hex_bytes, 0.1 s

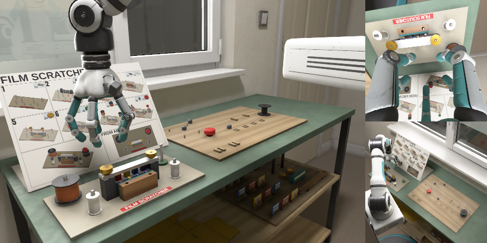R -186 208 596, 0 100 0, -94 0 34, 79, tips 0 -48 147, 45 -15 147, 28 39 147, -28 39 147, -46 -15 147. Base. Camera 1103, -1 29 96, 100 2 0

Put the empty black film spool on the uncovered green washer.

6A27777FF8047FB8857F8800800800800800800800800800800800800800800800800800800
